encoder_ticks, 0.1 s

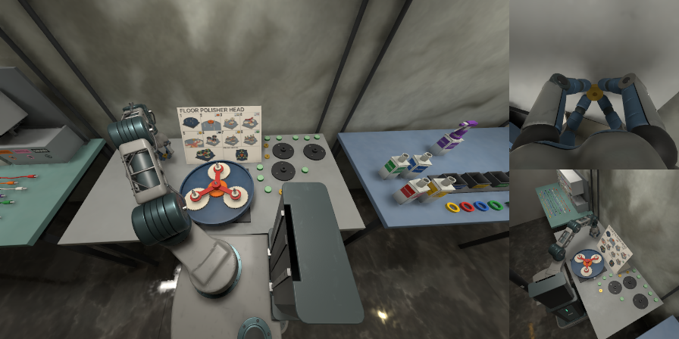R joints 36 26 57 58 0 64 43, 435 -553 48, 0 0 -100, -26 -96 0, 24, tips 0 -21 156, 23 0 157, 0 22 157, -20 0 156. Torso joints 575. Base. Head -90 52. Camera -59 87 741, 0 -62 -79, -100 0 0
2458,2346,2695,2713,2048,2781,2540,24,0,-21,156,23,0,157,0,22,157,-20,0,156,575,0,0,2048,1025,2639

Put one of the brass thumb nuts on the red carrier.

2435,2401,2588,2868,2044,2737,2321,9,0,0,145,-11,0,137,1,-11,137,9,0,138,575,0,0,2048,1027,2638
